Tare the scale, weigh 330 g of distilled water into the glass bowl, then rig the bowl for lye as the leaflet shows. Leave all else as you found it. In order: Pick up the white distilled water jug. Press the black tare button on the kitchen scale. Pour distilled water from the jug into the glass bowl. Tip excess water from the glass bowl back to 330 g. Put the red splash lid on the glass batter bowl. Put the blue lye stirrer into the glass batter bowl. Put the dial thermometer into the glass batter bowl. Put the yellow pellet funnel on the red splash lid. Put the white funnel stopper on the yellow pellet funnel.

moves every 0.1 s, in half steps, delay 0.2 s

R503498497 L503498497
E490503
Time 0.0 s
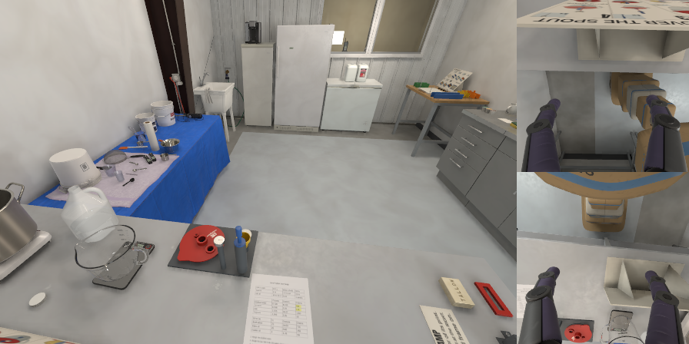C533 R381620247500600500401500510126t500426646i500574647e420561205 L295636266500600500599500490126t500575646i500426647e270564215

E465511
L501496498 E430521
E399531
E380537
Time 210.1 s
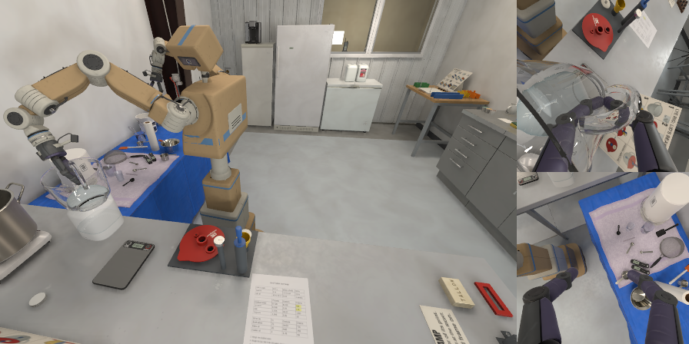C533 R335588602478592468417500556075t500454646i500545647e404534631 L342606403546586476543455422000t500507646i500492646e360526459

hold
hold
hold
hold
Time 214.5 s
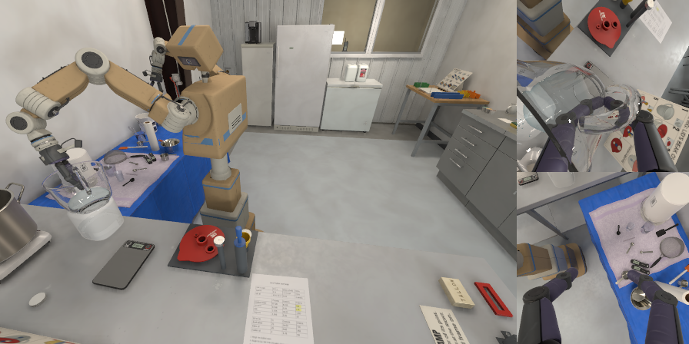C533 R335588602478592468417500556075t500454646i500545647e404534631 L344609401539590482546464419000t500507646i500493646e362524455

hold
hold
hold
hold
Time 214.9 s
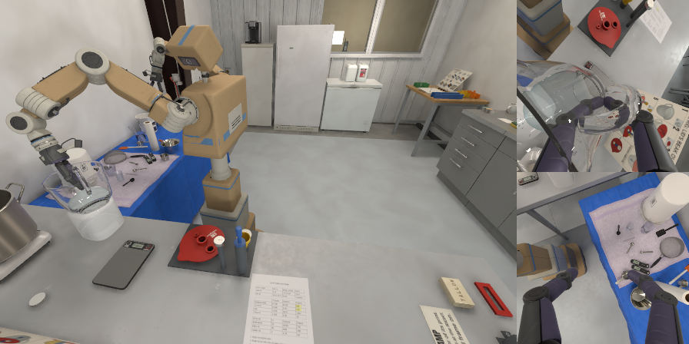C533 R335588602478592468417500556075t500454646i500545647e404534631 L344609401539590482546464419000t500507646i500493646e362524455

hold
hold
hold
hold
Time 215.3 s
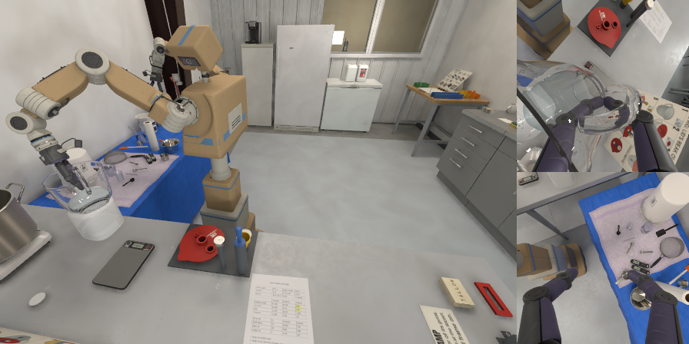C533 R335588602478592468417500556075t500454646i500545647e404534631 L344609401539590482546464419000t500507646i500493646e362524455

hold
L502488503
L500486504502500503500
L500486504501500502500
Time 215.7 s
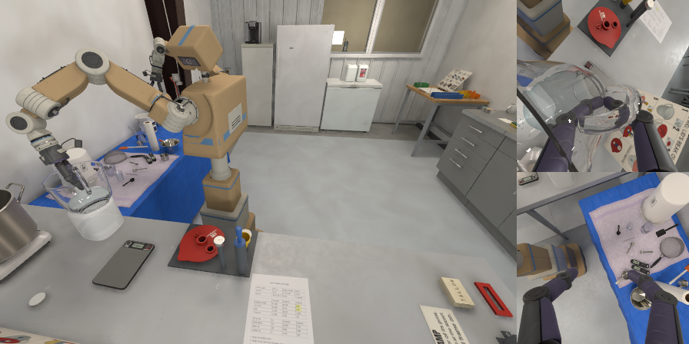C533 R335588602478592468417500556075t500454646i500545647e404534631 L344609401539590482546464419000t500507646i500493646e362524455

L499484506500500500500
L499484506
L499482506501500502500
L500482507500500500500
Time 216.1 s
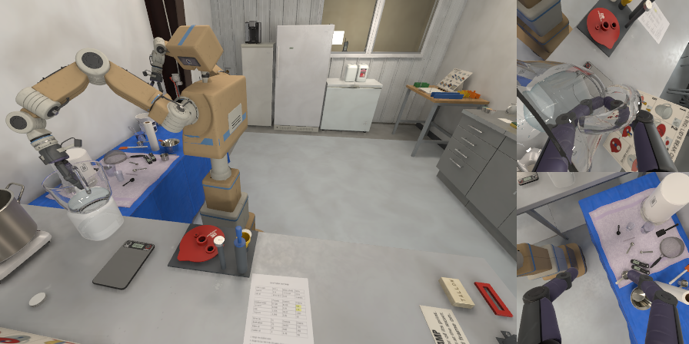C533 R335588602478592468417500556075t500454646i500545647e404534631 L344609401540590481546463419000t500508646i500493646e361524456

L500482507499500498500
L499484506
L499482506502500499500
L499482506502500499500
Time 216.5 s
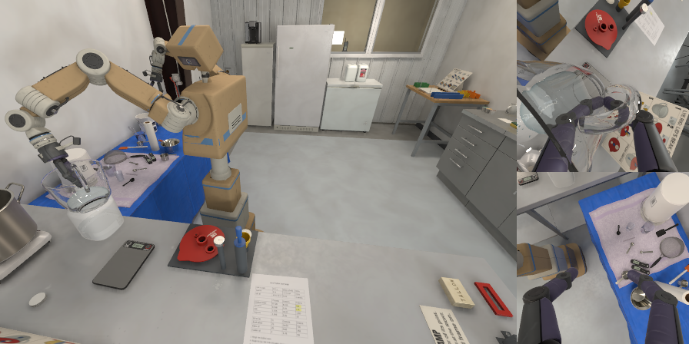C533 R335588602478592468417500556075t500454646i500545647e404534631 L343607402542588479545460420000t500507646i500492646e361525458

L500484507500500500500
L500484507500500500500
L500484507500500500500
L499486506
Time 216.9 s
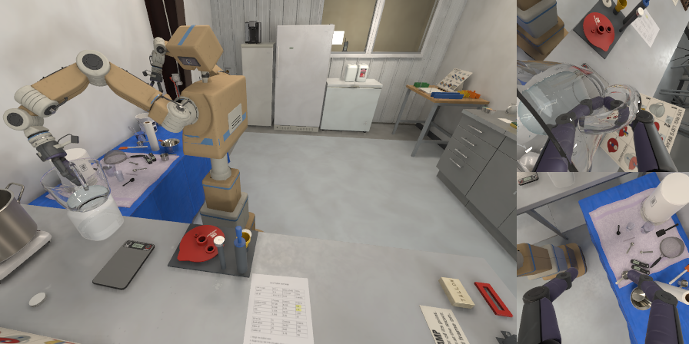C533 R335588602478592468417500556075t500454646i500545647e404534631 L343606403545587478544457421000t500507646i500492646e360525458

L500488504
L502488503502500503500
hold
hold
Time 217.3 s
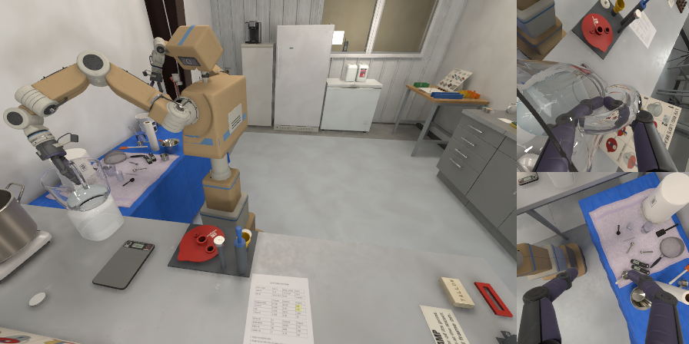C533 R335588602478592468417500556075t500454646i500545647e404534631 L342605403546586476543455422000t500507646i500492646e360526459

hold
L502488503504500502500
hold
hold
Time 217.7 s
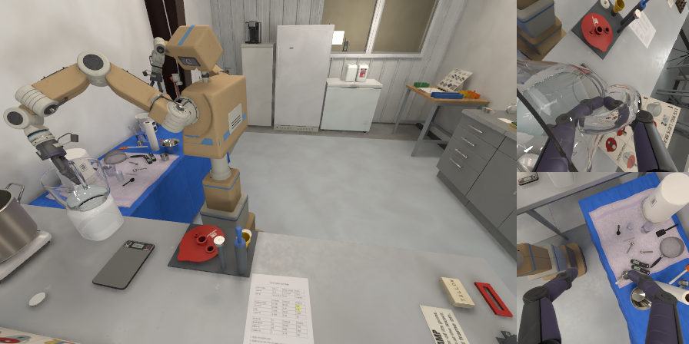C533 R335588602478592468417500556075t500454646i500545647e404534631 L342605403546585476543455422000t500507646i500492646e360526459

hold
hold
hold
hold
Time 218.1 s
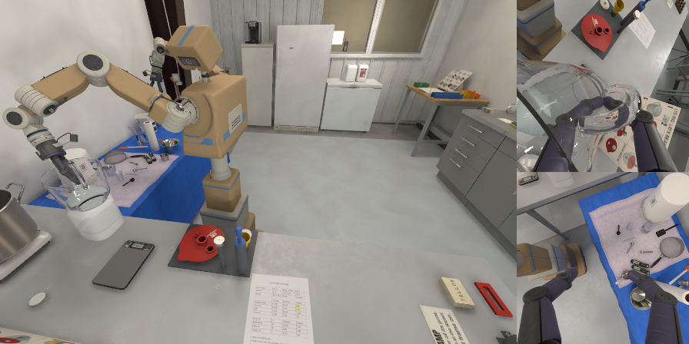C533 R335588602478592468417500556075t500454646i500545647e404534631 L342605403547585476543455422000t500507646i500492646e360526459

hold
hold
hold
hold
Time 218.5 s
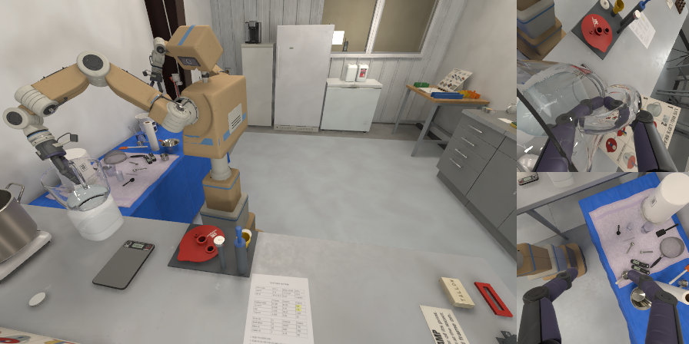C533 R335588602478592468417500556075t500454646i500545647e404534631 L342605403547585476543455422000t500507646i500492646e360526459

hold
hold
hold
hold
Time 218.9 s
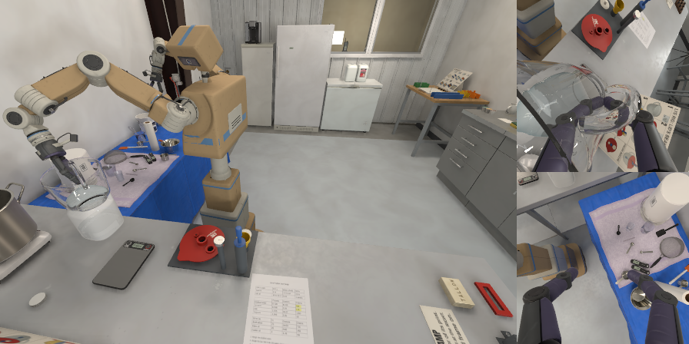C533 R335588602478592468417500556075t500454646i500545647e404534631 L342605403546585476543455422000t500507646i500492646e360526459

hold
hold
hold
hold
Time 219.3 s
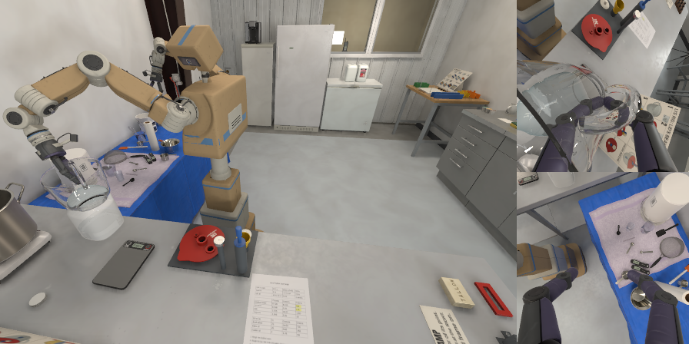C533 R335588602478592468417500556075t500454646i500545647e404534631 L342605403546585476543455422000t500507646i500492646e360526459

hold
hold
hold
hold
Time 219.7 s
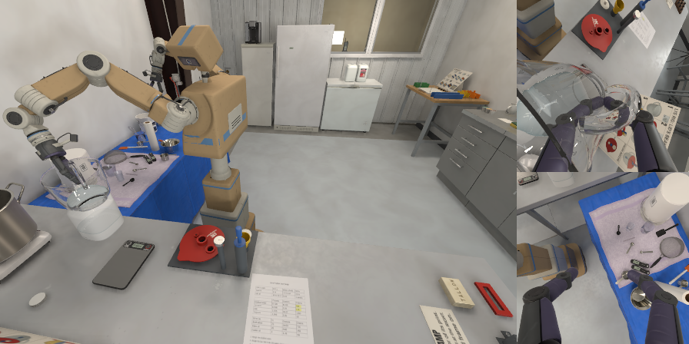C533 R335588602478592468417500556075t500454646i500545647e404534631 L342605403546585476543455422000t500507646i500492646e360526459

hold
hold
hold
hold
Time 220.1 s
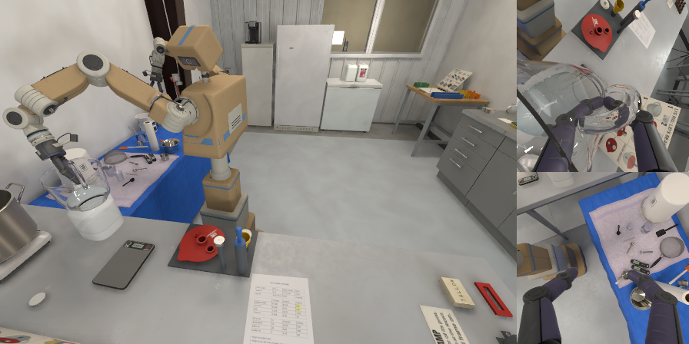C533 R335588602478592468417500556075t500454646i500545647e404534631 L342605403546585476543455422000t500507646i500492646e360526459

hold
hold
hold
hold
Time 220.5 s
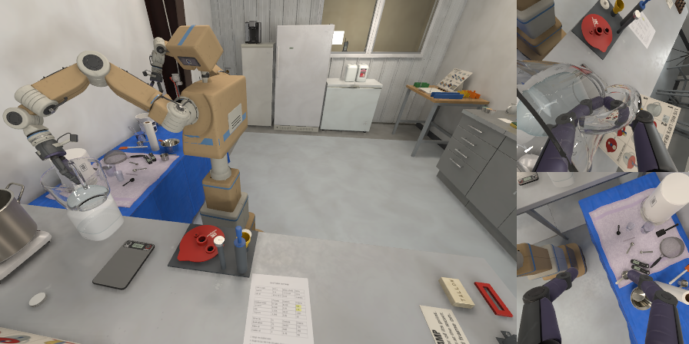C533 R335588602478592468417500556075t500454646i500545647e404534631 L342605403546585476543455422000t500507646i500492646e360526459

hold
hold
hold
hold
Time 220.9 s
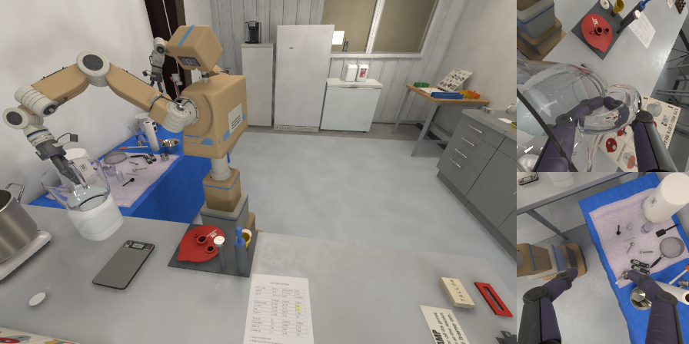C533 R335588602478592468417500556075t500454646i500545647e404534631 L342605403546585476543455422000t500507646i500492646e360526459

hold
hold
L504490502
hold
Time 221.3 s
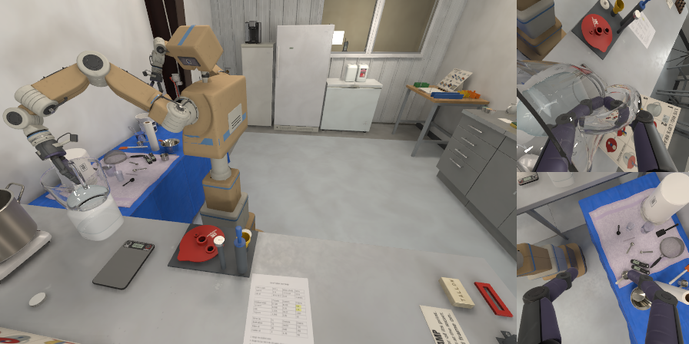C533 R335588602478592468417500556075t500454646i500545647e404534631 L342605403546585476543455422000t500507646i500492646e360526459

L506492501504500507500
L506494501
L507496500507500507500
L507496500507500507500
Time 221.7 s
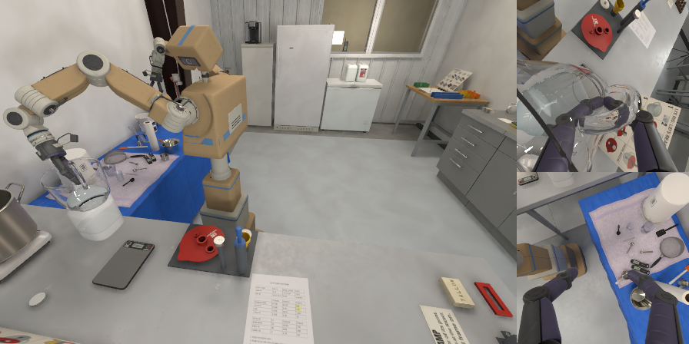C533 R335588602478592468417500556075t500454646i500545647e404534631 L342606403546586476543455422000t500507646i500492646e360526459

L509496499508500509500
L509496499508500509500
L508496497508500509500
L506496498508500509500
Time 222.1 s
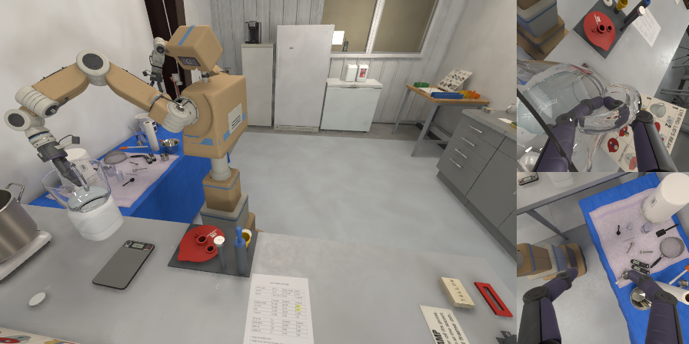C533 R335588602478592468417500556075t500454646i500545647e404534631 L343607402543588479544459420000t500507646i500492646e361525458

L507496500
L506494501507500507500
L506492501
L504492502
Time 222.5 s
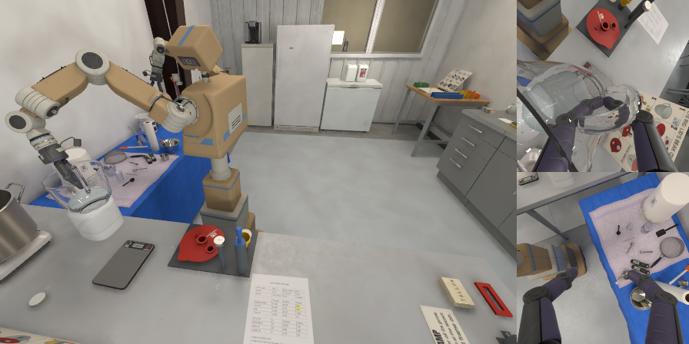C533 R335588602478592468417500556075t500454646i500545647e404534631 L344609401540590481546463419000t500507646i500492646e361524456

hold
L502490503503500505500
hold
hold
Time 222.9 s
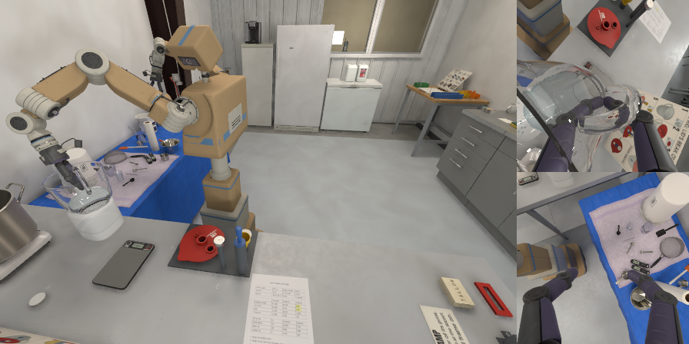C533 R335588602478592468417500556075t500454646i500545647e404534631 L344610401539590482546464419000t500508646i500493646e361524456

hold
hold
hold
hold
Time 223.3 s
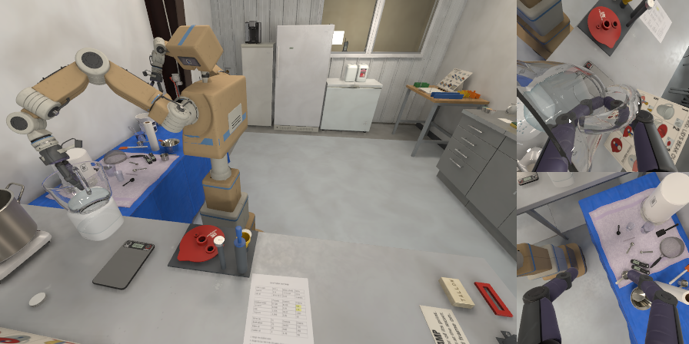C533 R335588602478592468417500556075t500454646i500545647e404534631 L344610401539590482546464419000t500507646i500493646e362524456

hold
hold
hold
hold
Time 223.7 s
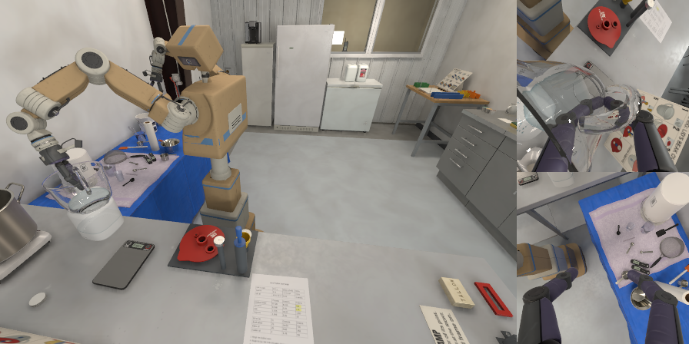C533 R335588602478592468417500556075t500454646i500545647e404534631 L344610401539590482546464419000t500507646i500493646e362524456

hold
hold
hold
hold
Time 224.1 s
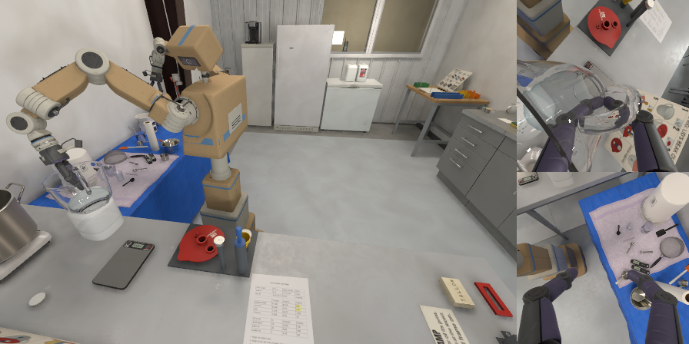C533 R335588602478592468417500556075t500454646i500545647e404534631 L344610401539590482546464419000t500507646i500493646e362524456

hold
L506488501505498504500
L506488498
L511490495507496507500
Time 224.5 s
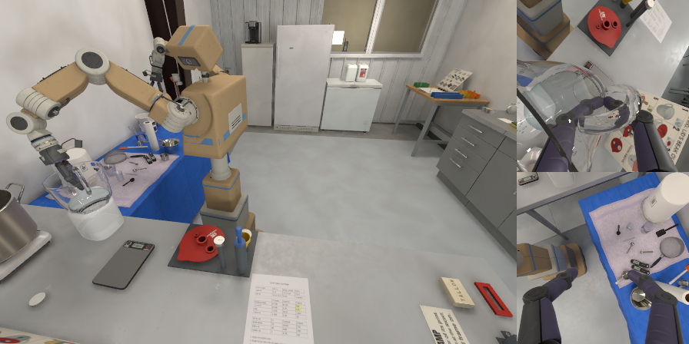C533 R335588602478592468417500556075t500454646i500545647e404534631 L344610401539590482546464419000t500507646i500493646e362524456

L516492492508494509500
L522494486509492511500
L527498483509490513500
L532504479510488515500
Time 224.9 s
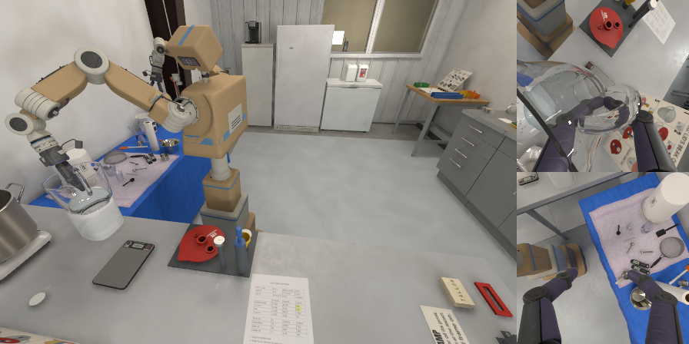C533 R335588602478592468417500556075t500454646i500545647e404534631 L346610400538592486549467419000t500507646i500493646e363523453

L535506477511484517500
L534510476513482516500
L536516474511482514500
L535520477510482515500
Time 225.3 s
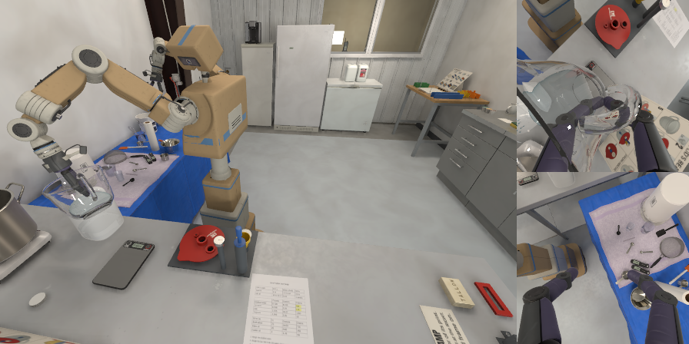C533 R335588602478592468417500556075t500454646i500545647e404534631 L352613395531595493558475423000t500508646i500493646e365521446

L536522479508482516500
L535524480508482516500
L534528478508482516500
L532532479508480516500
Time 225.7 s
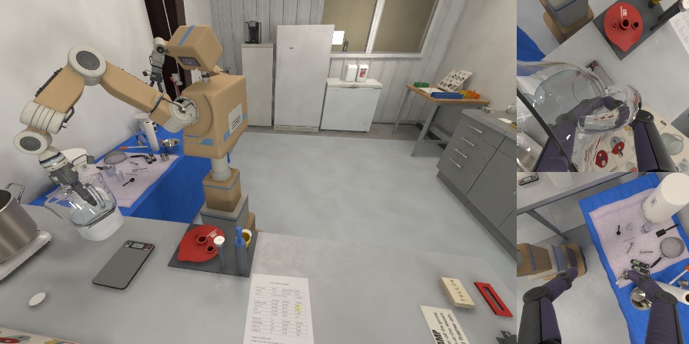C533 R335588602478592468417500556075t500454646i500545647e404534631 L358619390524597502570484430000t500508646i500493646e368521436

L532534479506480517500
L529536482506480517500
L527538483506482517500
L526544485504480517500
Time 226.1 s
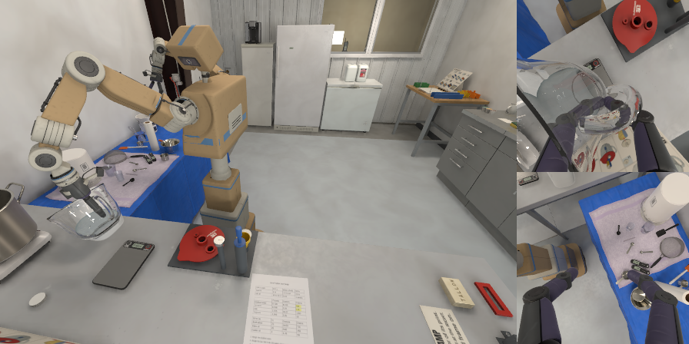C533 R335588602478592468417500556075t500454646i500545647e404534631 L364628385516598508580492440000t500508646i500493646e372524426

L525548484504480517500
L524552485504480517500
L521554484504482517500i500529481
L517556486502484518500
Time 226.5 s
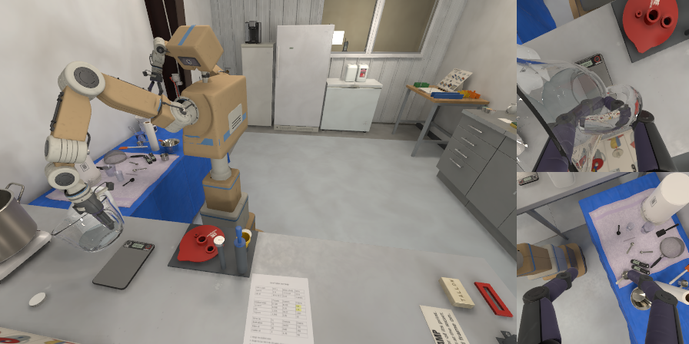C533 R335588602478592468417500556075t500454646i500545647e404534631 L369640381507599512588500452000t500508646i500493646e375529415

L515556490501486516500
L512552492501488516500
L509546496500490514500
L506534498500494512500
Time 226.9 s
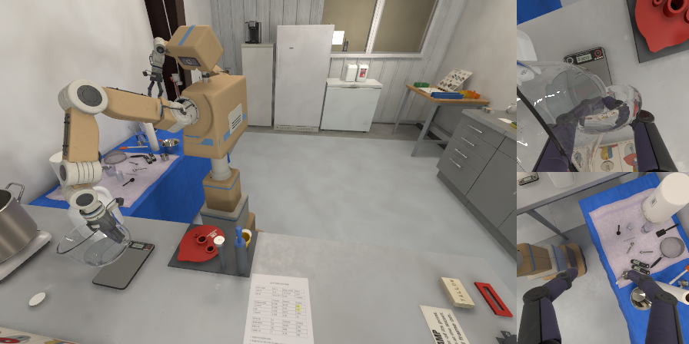C533 R335588602478592468417500556075t500454646i500545647e404534631 L372654378498599514593507463000t500509646i500493646e379538405

L504520500
L503510501501498509500
L503504501
L503500501
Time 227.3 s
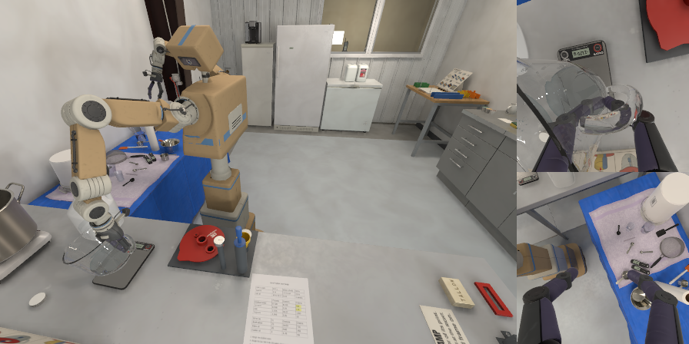C533 R335588602478592468417500556075t500454646i500545647e403534631 L373664377494599514594510467000t500509646i500494646e382546400

L503496501
L501494502
hold
hold
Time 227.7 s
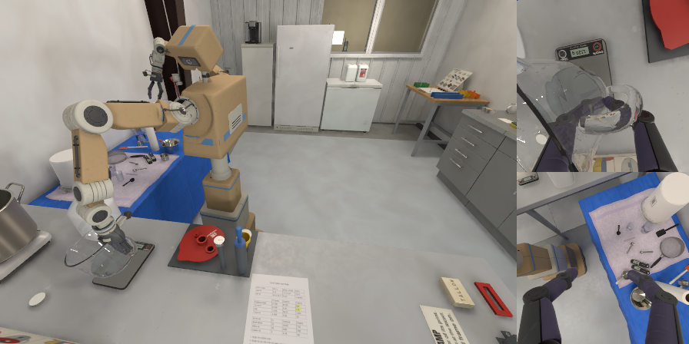C533 R335588602478592468417500556075t500454646i500545647e403534631 L373667377494599514594511468000t500509646i500494646e382548399

hold
hold
hold
L500488500
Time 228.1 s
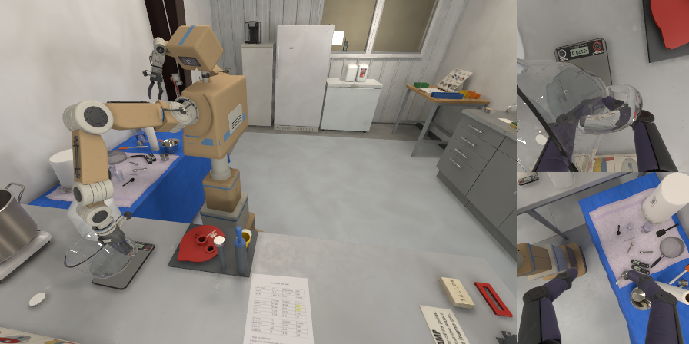C533 R335588602478592468417500556075t500454646i500545647e403534631 L373667377494599514594511468000t500509646i500494646e382548398

hold
hold
hold
L502490503
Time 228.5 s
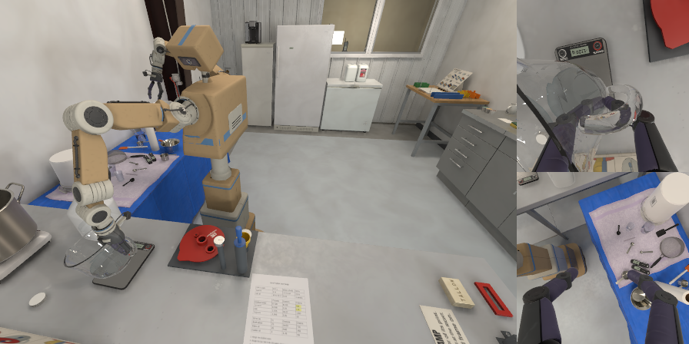C533 R335588602478592468417500556075t500454646i500545647e403534631 L373667377494599514594511468000t500509646i500494646e382548398

hold
L499492503
L497496502
L498498504
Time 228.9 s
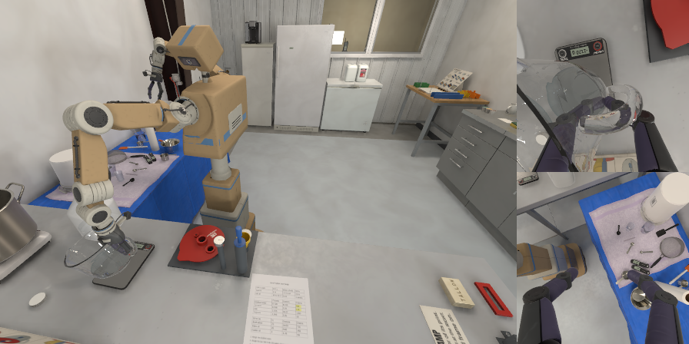C533 R335588602478592468417500556075t500454646i500545647e403534631 L373667377494599514594511468000t500509646i500494646e382549398

L499496503
L501494502
L503494501
L503496501
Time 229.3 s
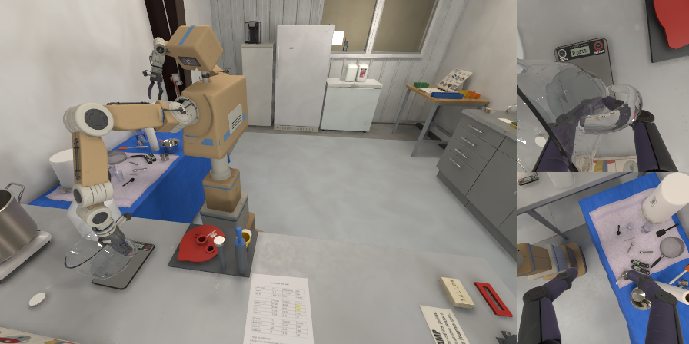C533 R335588602478592468417500556075t500454646i500545647e403534631 L372669377494599514594511468000t500509646i500494646e382550398

L500496500499500510500
L503488501503500505500
L504486502500500504500t500476486i500528482
hold
